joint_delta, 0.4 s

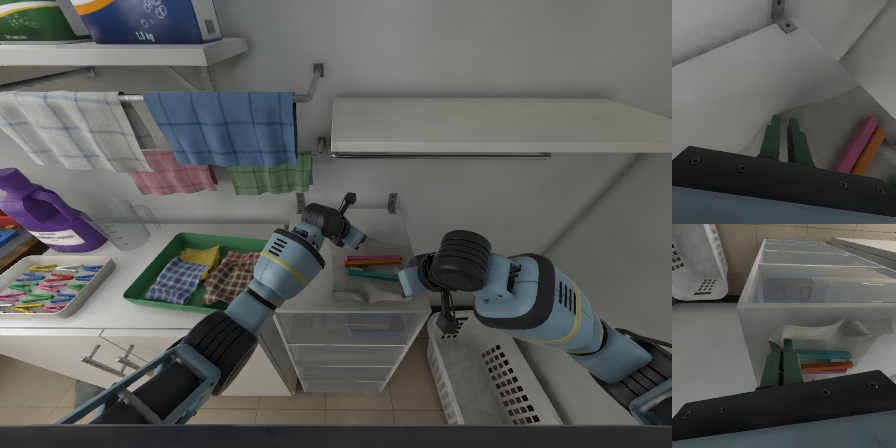R joints 58 40 -50 127 45 -100 49, 433 -170 932, 34 9 -94, -25 97 0, 3. L joints 61 -7 -32 66 29 -66 163, 630 -73 897, 44 -51 -74, -76 -65 0, 11. Torso joints 472. Base. Head 0 43. Camera 152 0 1397, 73 0 -68, 0 -100 0

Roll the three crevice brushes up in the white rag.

R473549511524508594406497 L501500500496499501500501 B500500500 E499500
